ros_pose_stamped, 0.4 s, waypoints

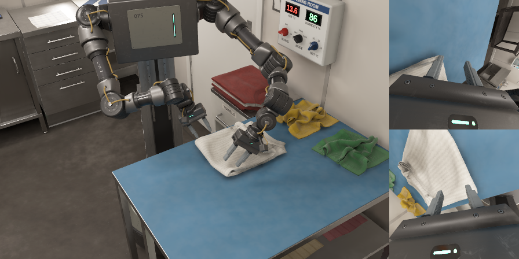R 359 141 925, 10 42 -90, -7 -90 -43, 53. L 584 211 934, 6 -62 -78, -7 -79 62, 50. Base. Camera 1776 -118 1959, -81 13 -58, 19 98 -4
right_pose: {position: {x: 0.3592, y: 0.1408, z: 0.9254}, orientation: {x: -0.974, y: 0.044, z: -0.043, w: 0.217}}
right_gripper: {position: 0.0527}
left_pose: {position: {x: 0.5835, y: 0.2110, z: 0.9340}, orientation: {x: 0.944, y: -0.022, z: 0.037, w: 0.327}}
left_gripper: {position: 0.0500}
base: {forward: 0.0000, left: 0.0000, turn_left: 0.000}

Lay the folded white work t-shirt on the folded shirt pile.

right_pose: {position: {x: 0.3565, y: 0.1393, z: 0.9202}, orientation: {x: -0.980, y: 0.022, z: -0.039, w: 0.196}}
left_pose: {position: {x: 0.5730, y: 0.2058, z: 0.9303}, orientation: {x: 0.955, y: -0.005, z: 0.035, w: 0.296}}
left_gripper: {position: 0.0530}
base: {forward: 0.0000, left: 0.0000, turn_left: 0.001}
